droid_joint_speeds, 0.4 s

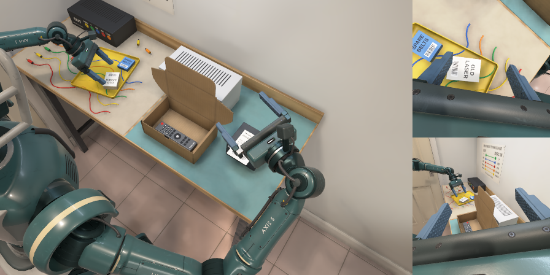R joints 48 58 -4 87 -46 82 -62, 471 -308 415, 27 96 -7, 93 -24 27, 110. L joints 58 78 -65 106 -78 54 -34, 471 316 99, 35 -47 -81, -80 -59 0, 92. Torso joints 378. Base. Camera 95 -535 1002, 39 35 -85, 68 -74 1

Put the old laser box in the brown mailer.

[0.00, 0.00, 0.00, 0.00, 0.00, 0.00, 0.00, 0.00, -0.03, 0.11, 0.02, -0.14, 0.07, 0.06, -0.09, 0.16, 0.000, 0.000, 0.000, 0.000]
